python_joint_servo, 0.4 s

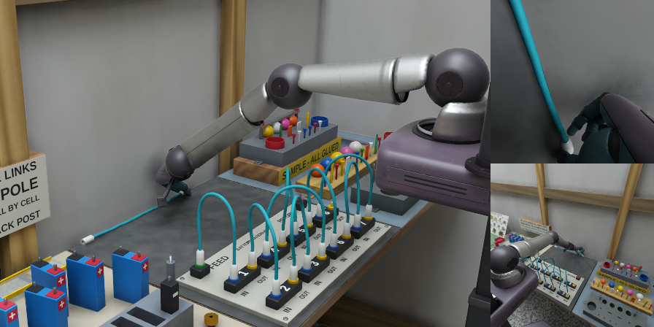R joints -3 101 9 29 87 -42 -127, 787 -85 13, -1 -73 -69, 100 -1 0, 11, tips 15 28 124, 16 65 126, 6 43 74, -10 40 66, -21 39 60. Torso joints 887. Base. Camera -260 1218 714, 51 -79 -35, -83 -55 3
arm.servo_j([-0.047, 1.755, 0.159, 0.506, 1.526, -0.741, -2.211])
arm.gripper.move(0.011)
arm.move_thumb(0.015, 0.028, 0.124)
arm.move_index(0.016, 0.065, 0.126)
arm.move_middle(0.006, 0.043, 0.074)
arm.move_ring(-0.010, 0.040, 0.066)
arm.move_little(-0.021, 0.039, 0.060)
torso.move(0.887)
base.move(0.000, 0.000, 0.000)

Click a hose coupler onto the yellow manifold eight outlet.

arm.servo_j([-0.049, 1.776, 0.165, 0.474, 1.532, -0.742, -2.228])
arm.move_index(0.015, 0.064, 0.125)
arm.move_little(-0.021, 0.040, 0.059)
